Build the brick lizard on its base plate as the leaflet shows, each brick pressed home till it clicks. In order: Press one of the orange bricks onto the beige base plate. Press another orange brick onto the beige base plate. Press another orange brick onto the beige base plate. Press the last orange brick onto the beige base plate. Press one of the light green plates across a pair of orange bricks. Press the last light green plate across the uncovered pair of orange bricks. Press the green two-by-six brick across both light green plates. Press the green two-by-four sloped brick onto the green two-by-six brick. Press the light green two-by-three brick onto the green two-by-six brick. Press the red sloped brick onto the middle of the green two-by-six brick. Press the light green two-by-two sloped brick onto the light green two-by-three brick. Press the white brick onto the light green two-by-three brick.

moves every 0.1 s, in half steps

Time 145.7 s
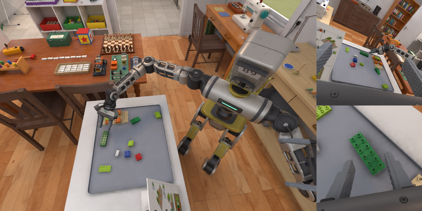C551 R421700361470575441411499545048e487644444 L593611288401507515512468594110e666677280

R506500440497536499500
R506500440498536501500
R505500443498538501500
R505502443498538501500
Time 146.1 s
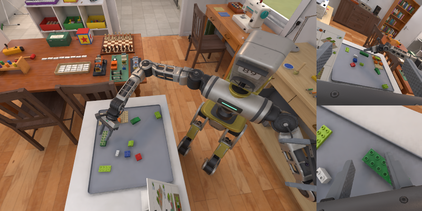C551 R422700348455574450425500567048e484646437 L593611288401507515512468594110e666677280

R505502443498538501500
R505500443499538503500e482506432
R505502443499538503500e485502429
R505502443497538502500
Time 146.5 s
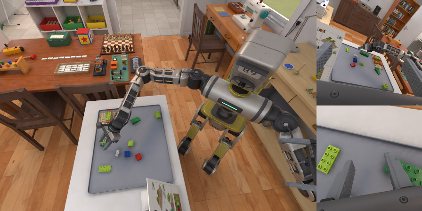C551 R424700337443573462443499582048e480647422 L593611288401507515512468594110e666677280

R506504445498538501500
R508506444498536501500
R508508444499536503500
R509510445499536503500
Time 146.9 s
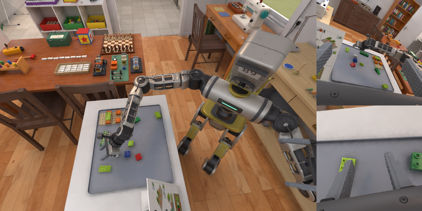C551 R425702324433572480471500596048e479650404 L593611288401507515512468594110e666677280

R511510444501536502500
R510512447501534502500
R509518457498526501500
R506520471498520501500
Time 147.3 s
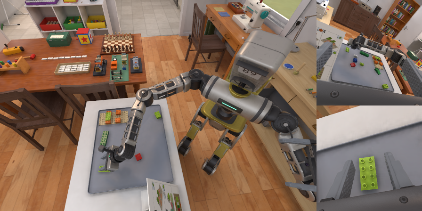C551 R427705313430571496495500600048e484653383 L593611288401507514512468594110e666677280

R503514486
hold
hold
R500500500500500500500
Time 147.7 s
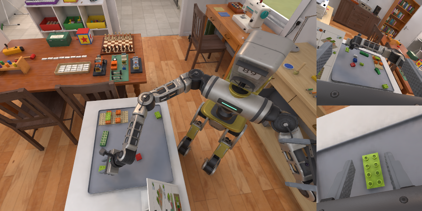C551 R427707311429571500500500600048e486654379 L593611288401507515512469594110e666677280

hold
hold
R497518499
R497538499
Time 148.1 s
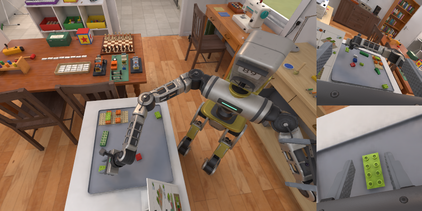C551 R427707311429571500500500600048e487655379 L593611288401507515512468594110e666677280

R499540498
R500526500
R500514500
R500510500
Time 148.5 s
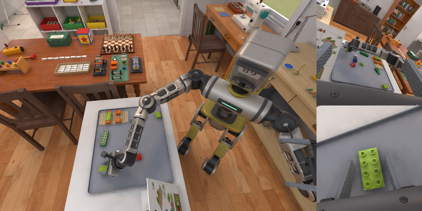C551 R427714311429571500500500600048e488658377 L593611288401507515512468594110e666677280

hold
R500502500
R500500500500498500460
R500500500500498500460
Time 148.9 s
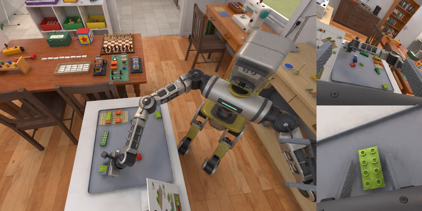C551 R427715311429571499499500600034e488658377 L593611288401507515512468594110e666677280

R500500500500500500466
hold
R501496502
R500480512500494500500
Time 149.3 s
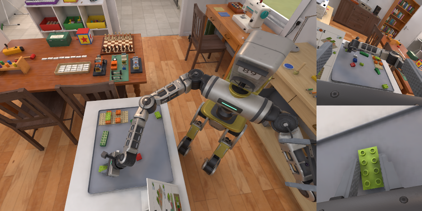C551 R427715311429571499499500600031e488658378 L593611288401507515512468594110e666677280

R498464524500486500500
R499462540500476500500
R501468551500466500500
R501476560500462500500
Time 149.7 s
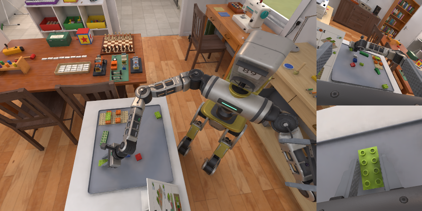C551 R427707319430570487482500598031e481653394 L593611288401507515512468594110e666677280

R502480562500462500500
R504484561502464499500
R503488559500464500500
R503490559500462500500
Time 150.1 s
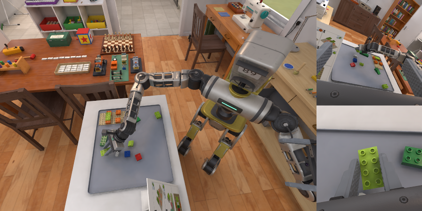C551 R428704332436570469456500590031e479650417 L593611288401507515512468594110e666677280

R504492561500462500500
R505492562499464498500
R505494562499464498500
R505496562502462499500
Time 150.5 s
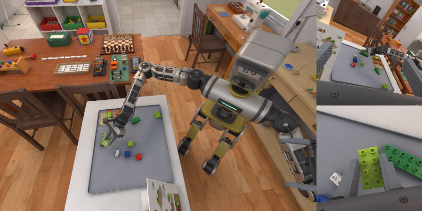C551 R429702345448570452433500574031e484646437 L593611288401507515512468594110e666677280

R505498562502462499500
R507498561500462500500
R505498562500462500500
R505498562500462500500
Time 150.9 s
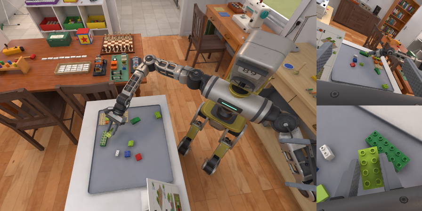C551 R431701359463571440415500553031e490643449 L593611288401507515512468594110e666677280

R508498563500462500500
R508500563500462500500
R508500563500460500500
R508502563500460500500
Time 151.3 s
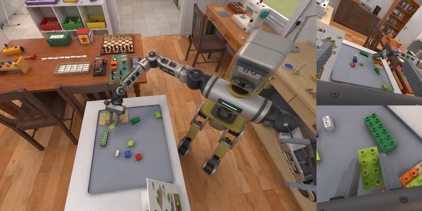C551 R432701373481571432404500528031e495642456 L593611288401507515512468594110e666677280

R510502562500462500500
R508504563500462500500
R508506563500462500500
R507508554498466501500
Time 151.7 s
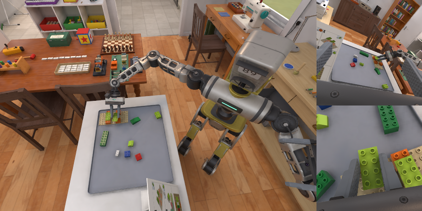C551 R434702387500571429400501500031e495642456 L593611288401507515512468594110e666677280

R505512544500474500500
R504520526501486502500
R502524511501494502500
R499516503
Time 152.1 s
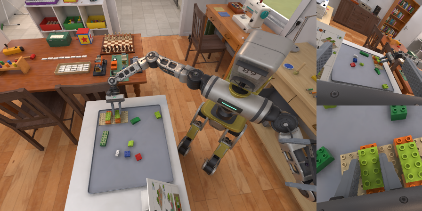C551 R435706393509571430401500488031e494642455 L593611288401507515512468594110e666677280

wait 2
R500500500
hold
R502502499
R501504497
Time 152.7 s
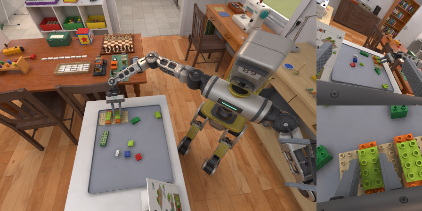C551 R435707393509571430401500487031e494643454 L593611288401507515512468594110e666677280

R501504497
hold
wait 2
R501500497
R500498496
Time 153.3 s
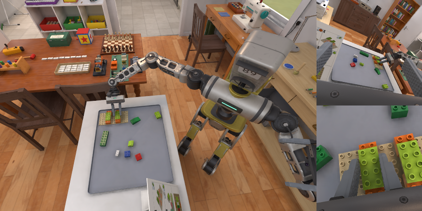C551 R435707392509571430401500487031e494643454 L593611288401507515512468594110e666677280

R499500498
R499500503
R500502504
hold
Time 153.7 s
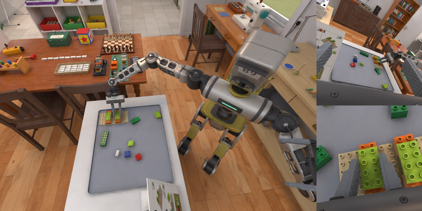C551 R435707392509571430401500487031e493643454 L593611288401507515512468594110e666677280

hold
hold
R500504500
R500510500
R500518500
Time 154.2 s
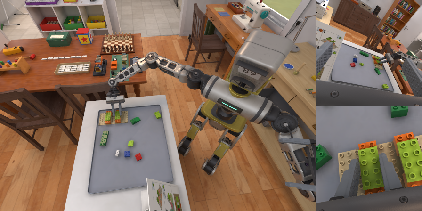C551 R435708393509571430401500488031e493643454 L593611288401507515512468594110e666677280

R501526502503500501500
R501526502
hold
hold
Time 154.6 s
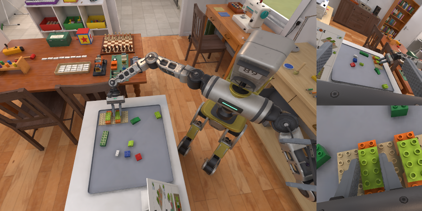C551 R435709393508570429401499488031e493643453 L593611288401507515512468594110e666677280

R500510500503500498505
R500502500502500499510
R500500500
R499492498
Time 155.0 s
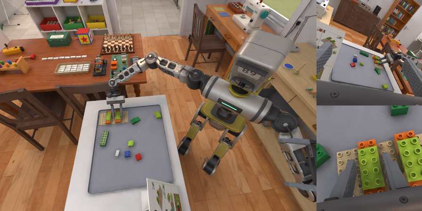C551 R435709393508571430401500488041e493643454 L593611288401507515512468594110e666677280

R499478494
R493464485
R485462460500504500500
R476470433500508500507
